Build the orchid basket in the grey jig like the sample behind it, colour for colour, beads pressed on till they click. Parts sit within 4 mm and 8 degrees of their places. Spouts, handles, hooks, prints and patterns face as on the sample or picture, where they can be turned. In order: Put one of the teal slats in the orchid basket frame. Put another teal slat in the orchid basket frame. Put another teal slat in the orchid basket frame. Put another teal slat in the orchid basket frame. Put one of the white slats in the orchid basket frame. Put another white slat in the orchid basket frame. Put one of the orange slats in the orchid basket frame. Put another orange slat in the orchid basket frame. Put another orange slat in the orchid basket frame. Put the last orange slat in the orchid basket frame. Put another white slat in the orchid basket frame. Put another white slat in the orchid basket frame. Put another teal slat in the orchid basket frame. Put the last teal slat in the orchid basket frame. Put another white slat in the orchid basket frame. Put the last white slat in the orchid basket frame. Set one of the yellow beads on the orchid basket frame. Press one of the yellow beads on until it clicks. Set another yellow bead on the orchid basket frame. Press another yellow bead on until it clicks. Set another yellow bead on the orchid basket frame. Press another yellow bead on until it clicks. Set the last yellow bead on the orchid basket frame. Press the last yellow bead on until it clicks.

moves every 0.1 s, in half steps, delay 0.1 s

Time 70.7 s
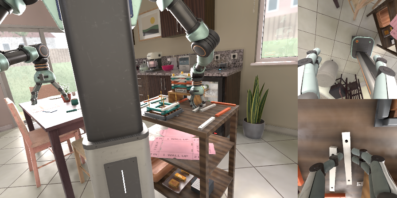C515 R575592511499600500427500568020t500481646i512518647m488518647e566493443 L372542446500600500597500524126t500575645i512426647m488426647e360493368

R499504499t500506500i500495500m500494500
Rt500502499i500499499m500498499
Rt500506497i500496498m500496498
Rt500511495i500493497m500492497
Rt500513495i500491497m500490497
R501494499m500490496
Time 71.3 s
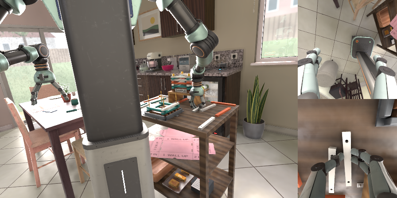C515 R575593511500600500427500568014t500484645i512516646m488515647e565494444 L372542446500600500597500524126t500575645i512426647m488426647e360493368

R501474499
R499450499i500491497
R494424497
R487402495
R473398494
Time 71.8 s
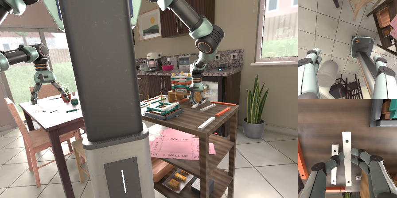C515 R575583511500600500427500568013t500485645i512515646m488515647e572487440 L372542446500600500597500524126t500575645i512426647m488426647e360493368

R458400492
R440416487
R423430484500502500500
R410452482
R400466480499502501500
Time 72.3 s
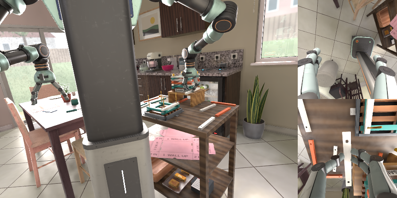C515 R562559509500600501427500568013t500485645i512515646m488515647e586467441 L372542446500600500597500524126t500575645i512426647m488426647e360493368

R397478482
R396486487
R394492493500502500500
R392494503
R396496516
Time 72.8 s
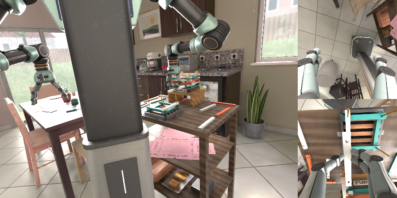C515 R534554505500600500428500570013t500485645i512515646m488515647e570489435 L372542446500600500597500524126t500575645i512426647m488426647e360493368

R398502525
R403508536500502500500
R410510541
R432508535
R454508523
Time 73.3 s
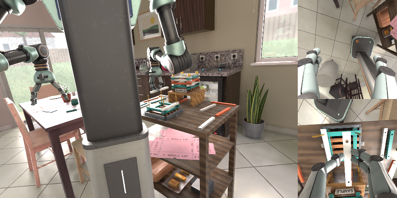C515 R507555513500600500429500570013t500485645i512515646m488515647e530511438 L372542446500600500597500524126t500575645i512426647m488426647e360493368

R480504510
hold
hold
R503500497
hold
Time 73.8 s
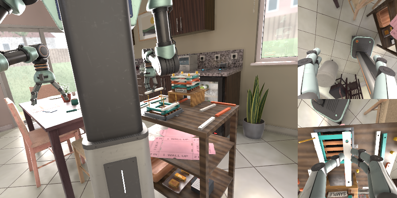C515 R500556516500600500429500570013t500485645i512515646m488515647e521512441 L372542446500600500597500524126t500575645i512426647m488426647e359493368

R501502499
R503506500500498500500
R503508500
R503506500500498500500
R503508497
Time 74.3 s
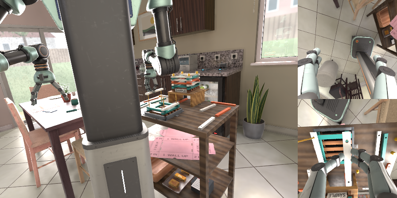C515 R500557517500600500428500570013t500485645i512515646m488515647e521512441 L372542446500600500597500524126t500575645i512426647m488426647e360493368

R503508497
R501508499
R501508499
hold
R500502497
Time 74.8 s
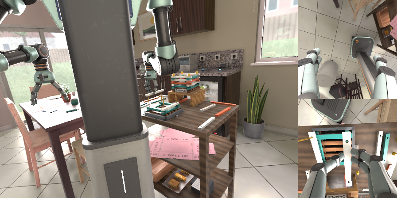C515 R501560517500600500428500569013t500485645i512515646m488515647e521512441 L372542446500600500597500524126t500575645i512426647m488426647e360493368

hold
hold
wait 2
R503498497
R504498499
hold
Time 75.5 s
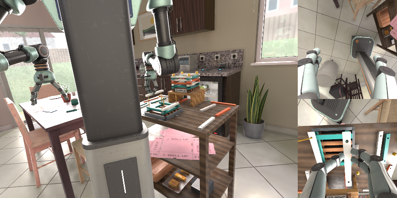C515 R501560517500600500428500569013t500485645i512515646m488515647e521512441 L372542446500600500597500524126t500575645i512426647m488426647e360493368

hold
hold
R500524497
R500552497
R500566497
R500566497
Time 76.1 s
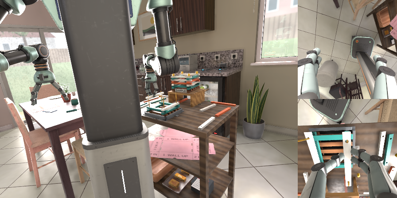C515 R501566517500600500428500569013t500485645i512515646m488515647e521512440 L372542446500600500597500524126t500575645i512426647m488426647e360493368

R500552497
R500532497t500508497i500493498m500493498
R501518499t500503499i500498499m500498499
R501508499t500499500i500501500m500501500
R501502499t500498500i500502500m500502500
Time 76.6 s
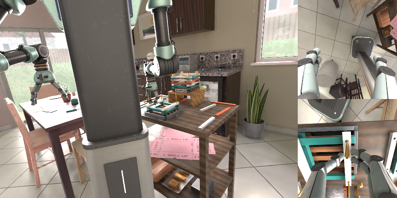C515 R501579517500600500428500569014t500484645i512516646m488515647e519512440 L372542446500600500597500524126t500575645i512426647m488426647e360493368

Rt500497500i500503500m500503500
Rt500496500i500504500m500504500
R500498497t500495500i500504500m500504500
R500496497
R503480497
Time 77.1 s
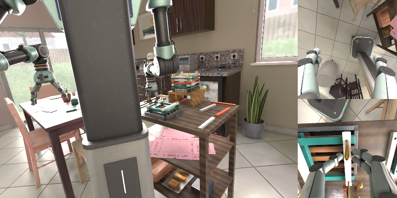C515 R501579517500600500428500569023t500479646i512520647m488520647e519512440 L372542446500600500597500524126t500575645i512426647m488426647e360493368

R507462499501500499500
R526456498504500499500
R547460495509500498500t500502500i500498500m500498500
R562466497511500498500t500504499m500497499
R566470502511500498500t500502500m500499500
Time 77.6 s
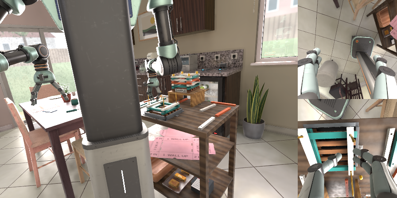C515 R506571517501600503428499569026t500478646i512521647m488521647e525512438 L372542446500600500597500524126t500575645i512426647m488426647e360493368

R566474507511500498500
R564480514513500496500
R563488521513500496500
R559494530514500495500
R554506535514500495500
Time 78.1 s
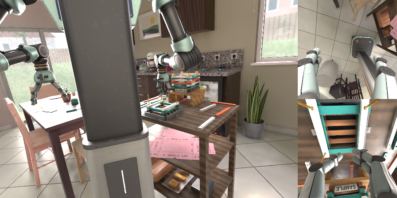C515 R523565520504599515428493569023t500480646i512519647m488520647e545506436 L372542446500600500597500524126t500575645i512426647m488426647e359493368

R547518543516502494500
R540528547515502492500
R529536547515500492500
R521542543513500491500
R516546545515502489500
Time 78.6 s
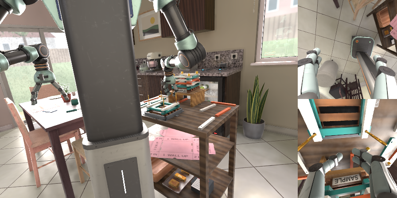C515 R535571532510596528428488568023t500480646i512519647m488520647e548505440 L372542446500600500597500524126t500575645i512426647m488426647e359493368

R512548543515502489500
R511550542515500492500
R508544536513500494500
R507538529512502492500
R503522516
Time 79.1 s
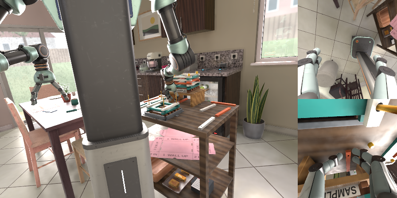C515 R539584545518590539427485567023t500480646i512519647m488520647e539508446 L372542446500600500597500524126t500575645i512426647m488426647e360493368

hold
hold
hold
R508506506504500499500
R515516516509498495500
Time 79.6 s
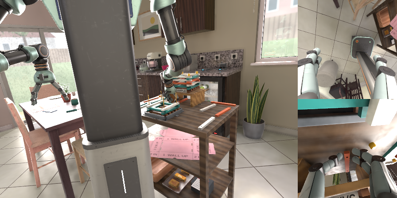C515 R539587547520589541427485567023t500480646i512519647m488520647e536508448 L372542446500600500597500524126t500575645i512426647m488426647e359493368

R517518519509500495500
R517516519509500495500
R516510515507500496500
R512506510504500496500
R511502509503500497500
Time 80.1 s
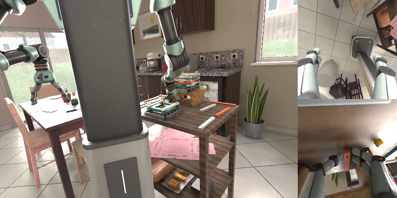C515 R544592552523585548426483566023t500480646i512519647m488520647e534508452 L372542446500600500597500524126t500575645i512426647m488426647e360493368

R508500506
hold
hold
hold
Rt500502499i500498499m500498499
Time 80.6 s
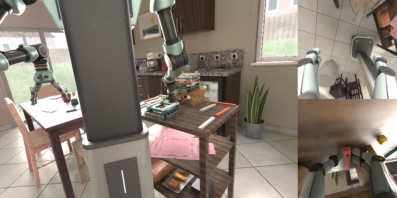C515 R546592554525584549426484565023t500480646i512519647m488520647e534507454 L372542446500600500597500524126t500575645i512426647m488426647e360493368

R501500499t500506498i500496499m500495499
Rt500508497i500495498m500494498
Rt500507498i500495499m500494499
Rt500497502i500501501m500501501
Rt500499501i500499500m500501500
Rt500503499i500496499m500498499
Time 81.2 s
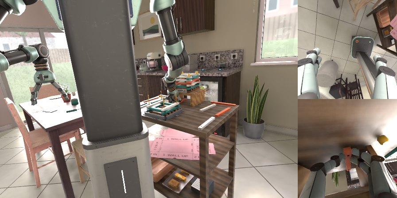C515 R546592554524584549426484565014t500485644i512517646m488514646e534507454 L372542446500600500597500524126t500575645i512426647m488426647e359493368

Rt500508497i500493498m500495498
Rm500495499
Rt500505498
Ri500493498
Rm500499500
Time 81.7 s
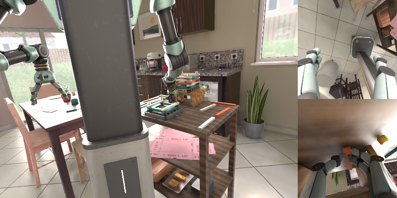C515 R546592554525584549426484565010t500487644i512516646m488510644e534507454 L372542446500600500597500524126t500575645i512426647m488426647e359493368

hold
R497498494t500505499m500499500
R495498486
R491498476499500501500
R489498467497500503500
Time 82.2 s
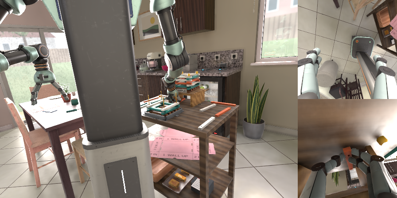C515 R545592553524584549426484565009t500487644i512516646m488509644e534507453 L372542446500600500597500524126t500575645i512426647m488426647e359493368

R488498463496502501500i500492498m500499500
R486500461496502501500
R485500462497500503500
R486498464497500503500t500504498i500494498m500500501
R488498463496500501500t500503499m500501501
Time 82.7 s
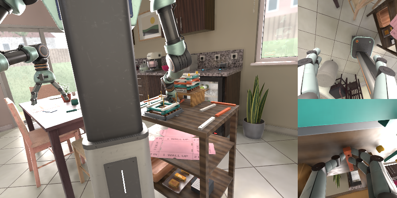C515 R541592543523586546427484566009t500487645i512516646m488509644e535509445 L372542446500600500597500524126t500575645i512426647m488426647e360493368

R490500466496500501500i500495498
R492500470497500503500t500501500i500496499m500503501
R493500477
R495500486499500501500t500501500i500498500m500501501
Rt500501500i500500499m500499500
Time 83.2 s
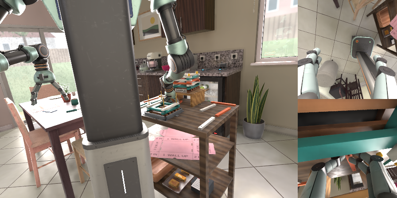C515 R538592535522587544427485567010t500486645i512516647m488510645e536509437 L372542446500600500597500524126t500575645i512426647m488426647e360493368

R500500497t500499500i500501500m500501500
Rt500497500i500503500m500502500
Rt500496500i500504500m500504500
Rt500494500i500506500m500510501
Rt500494500i500503500m500512501
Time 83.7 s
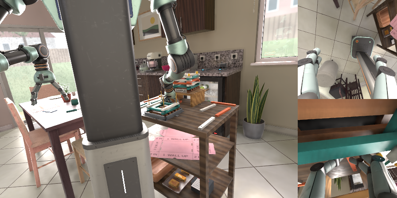C515 R538592534522588543427485567016t500482645i512519647m488512645e536509437 L372542446500600500597500524126t500575645i512426647m488426647e360493368

Rm500513502
Rt500496500m500507501
Rm500501501
Rt500497501
Rt500497501m500498500
R501498499496500501500
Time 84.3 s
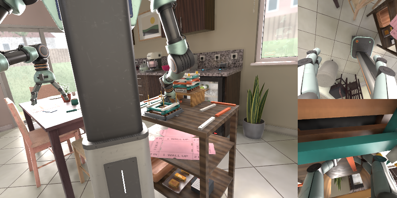C515 R538592534522588543427485567028t500477645i512522647m488523647e536509437 L372542446500600500597500524126t500575645i512426647m488426647e360493368

R501496501490496504500
R503494503481494506500
R504492504476492509500t500499500
R503492506470490511500t500501500
R504494507470490511500t500502500
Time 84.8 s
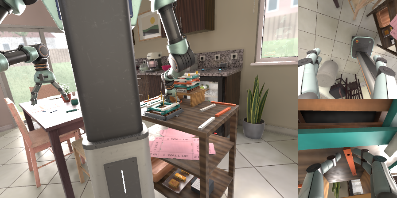C515 R538591535515594530425492565030t500475646i512522647m488522647e538508442 L372542446500600500597500524126t500575645i512426647m488426647e360493368

R502494509471490513500
R504496504471490513500
R503496503474492513500
R501496501478494512500
R501496501485496508500
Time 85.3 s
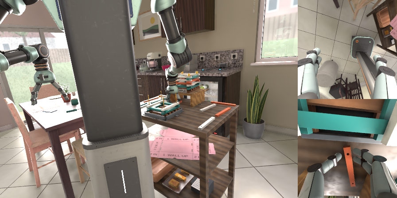C515 R539591536502600505420499559028t500477646i512522647m488522647e539505458 L372542446500600500597500524126t500575645i512426647m488426647e359493368

hold
hold
R499504499500490500500
R500508500500484500500t500503500i500497500m500497500
R500508500501490499500t500504499i500497499m500497499
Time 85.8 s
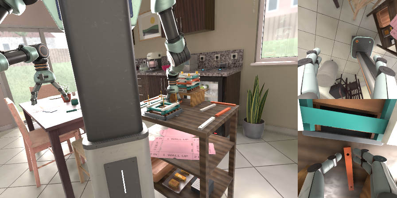C515 R538591536500600500416500555028t500477646i512522647m488522647e538503462 L372542446500600500597500524126t500575645i512426647m488426647e359493368

R500506500t500502500i500498500m500497500
hold
R501500499500500500500
Rt500502500i500498500m500498500
Rt500504499m500498499
Rt500504500i500497500m500497500
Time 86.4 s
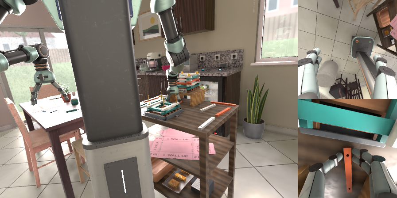C515 R539593537500600500415500552022t500480646i512519647m488519647e537503463 L372542446500600500597500524126t500575645i512426647m488426647e359493368

Rt500505500i500495500m500496500
R499500499t500504500
Rt500501500i500499500m500499500
Rt500505498i500497499m500497499
Rt500510496i500494498m500494498
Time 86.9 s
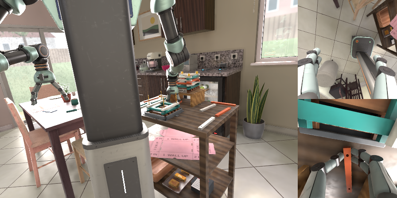C515 R538593537500600500415500552016t500483646i512516647m488516647e537503463 L372542446500600500597500524126t500575645i512426647m488426647e359493368

Rt500512495i500491497m500492497
Rm500492497
Rt500512496i500490497m500491497
hold
hold
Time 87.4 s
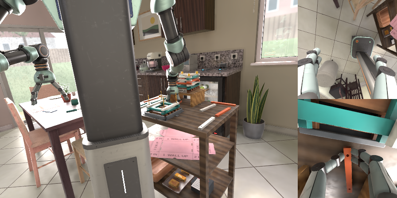C515 R538593537500600500415500552013t500485645i512515647m488515646e537503463 L372542446500600500597500524126t500575645i512426647m488426647e359493368

R500480497500498500500i500491496
R502464496500496500500
R508460490500490500500
R508466485500482500500
R511472479500472500500
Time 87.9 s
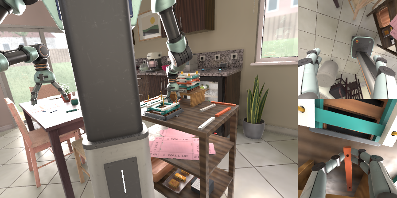C515 R539586535500600500412500547013t500485646i512515646m488516646e540503460 L372542446500600500597500524126t500575645i512426647m488426647e359493368

R514476477500466500500
R515482478500464500500
R518486478500464500500
R518490478500466500500
R519492480500466500500
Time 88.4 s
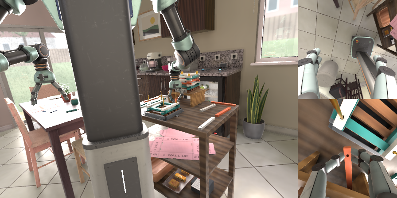C515 R543581530501600500401500517013t500485646i512515646m488516646e547502454 L372542446500600500597500524126t500575645i512426647m488426647e359493368

R518492481499464501500
R521492481500464500500
R519494483500464500500
R519494483499464499500
R519490485499466501500
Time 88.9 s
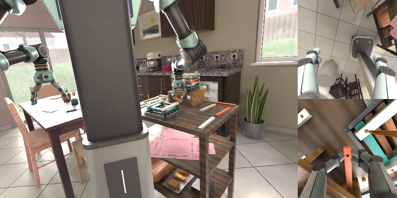C515 R548580525500600500402500483013t500485646i512515646m488516646e554500449 L372542446500600500597500524126t500575645i512426647m488426647e360493368

R521488484499466501500
R521482484500464500500
R516476482500464500500
R509462481500468500500
R501448480500474500500
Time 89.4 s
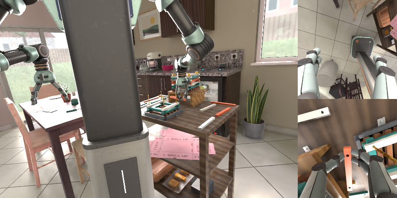C515 R553575521500600499413500452013t500485646i512515646m488516646e561496446 L372542446500600500597500524126t500575645i512426647m488426647e360493368

R492442483501480501500
R484444482501486501500
R477446480501490501500
R470448479501490501500
R464454476501488501500
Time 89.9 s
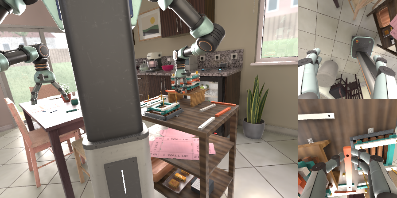C515 R550561517500600501421500438013t500485646i512515646m488516646e571488442 L372542446500600500597500524126t500575645i512426647m488426647e360493368

R462462475500486500500
R462474475500486500500
R466482477497486500500
R479490486
R493496495500498500500
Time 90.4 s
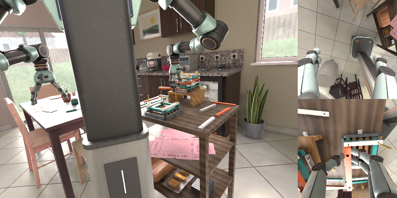C515 R540553511500600500430500429013t500485646i512515646m488516646e574485439 L372542446500600500597500524126t500575645i512426647m488426647e360493368

hold
hold
R501500499
R501504499
R499506499501500501500
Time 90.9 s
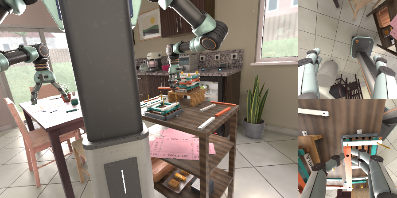C515 R540553511500600500430500429013t500485646i512515646m488516646e573486439 L372542446500600500597500524126t500575645i512426647m488426647e360493368

R499508499
R500508497503500503500
R500508500
R501510499501500501500
R501510499501500501500
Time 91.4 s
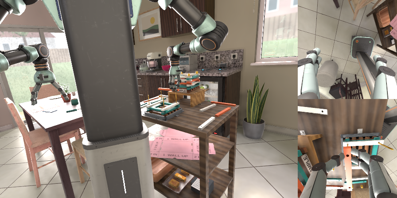C515 R540556511498600502430500429013t500485646i512515646m488516646e573486438 L372542446500600500597500524126t500575645i512426647m488426647e360493368

R500510497501500501500
R499508499
R499508499503500500500
R501508499
R500508497
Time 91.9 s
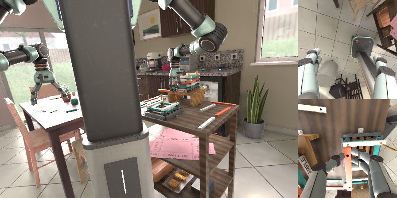C515 R540559511497600503430500429013t500485646i512515646m488516646e572488437 L372542446500600500597500524126t500575645i512426647m488426647e360493368

R500506497
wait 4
R499498499
hold
R499496499t500512495i500492498m500490497
hold
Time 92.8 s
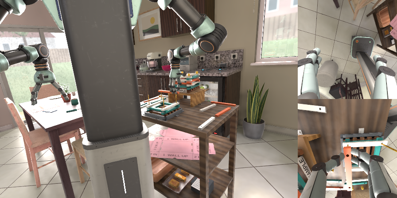C515 R540560511498600503430500429013t500485646i512516646m488516647e571489436 L372542446500600500597500524126t500575645i512426647m488426647e360493368

hold
hold
R499524499
R500548497
R500558497
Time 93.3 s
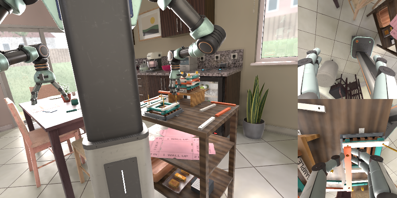C515 R540564511497600503430500429013t500486645i512516647m488516647e570490436 L372542446500600500597500524126t500575645i512426647m488426647e360493368

R500554500
R500542500500502500500
R499528499t500509496i500493497m500492497
R499516499500500500500t500503499i500498499m500497499
R501508499t500499500i500501500m500501500
